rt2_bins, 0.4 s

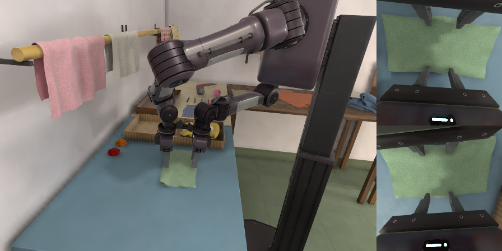R 304 169 32, 11 6 -99, 46 -89 0, 47. L 400 219 28, -1 0 -100, -46 89 0, 47. Base. Camera -13 931 547, 38 -83 -40, -89 -44 6

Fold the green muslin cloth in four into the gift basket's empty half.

0 129 126 128 128 128 126 147 129 126 128 128 128 126 146 128 128 129
